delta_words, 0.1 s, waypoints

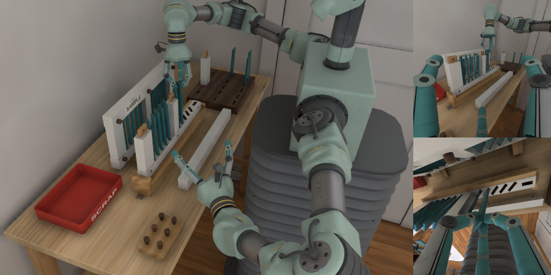R -83 646 1128, 3 98 -19, 92 4 39, 3, tips 0 -13 146, 6 6 143, -6 6 143. L 0 651 736, -31 -6 95, 83 -50 24, 142, tips 0 82 147, 71 -41 147, -71 -41 147. Base. Camera 847, 1 61 79, 100 -2 0

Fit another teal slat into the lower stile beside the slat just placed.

R down 10 away 1 tipaway 0 close 3t500510495i493494495m506494496 L right 0 tipaway 0 B500500500
